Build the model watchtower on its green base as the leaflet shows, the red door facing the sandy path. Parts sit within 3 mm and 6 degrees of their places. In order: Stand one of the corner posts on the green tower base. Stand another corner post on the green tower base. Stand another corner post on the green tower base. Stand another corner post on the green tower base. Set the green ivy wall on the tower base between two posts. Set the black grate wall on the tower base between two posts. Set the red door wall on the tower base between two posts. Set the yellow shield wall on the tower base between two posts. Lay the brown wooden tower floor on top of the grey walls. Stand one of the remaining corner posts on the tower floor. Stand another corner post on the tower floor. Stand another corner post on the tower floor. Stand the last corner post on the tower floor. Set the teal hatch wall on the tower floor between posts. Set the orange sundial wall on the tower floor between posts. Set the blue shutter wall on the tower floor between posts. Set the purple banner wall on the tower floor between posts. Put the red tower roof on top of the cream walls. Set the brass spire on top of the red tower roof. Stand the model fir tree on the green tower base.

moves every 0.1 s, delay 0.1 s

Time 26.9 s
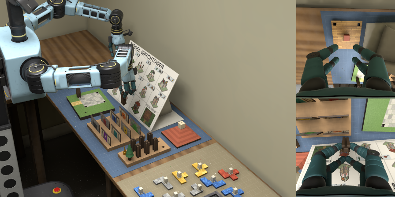C533 R471796715500600499452501588012t519487631i519515631m481506628r481494628e460728641 L457793804500600500553500415034t519525631i519475631m481475631r481525631e381724803

R455499559
R455500559501501500500i500482492m500492496r500508496
R455502559501501500500
R456505559t500511496i500481492m500491496r500509496
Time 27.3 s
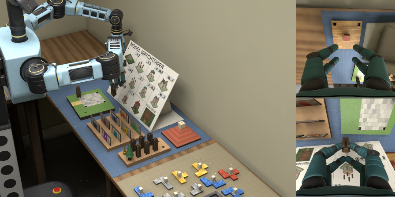C533 R458795733500600499453501588012t519487631i519515631m481506628r481494628e457728658 L457793804500600500553500415034t519525631i519475631m481475631r481525631e381724803

R456509559501501500500
R458512557
R462517550i500482492
R468521541
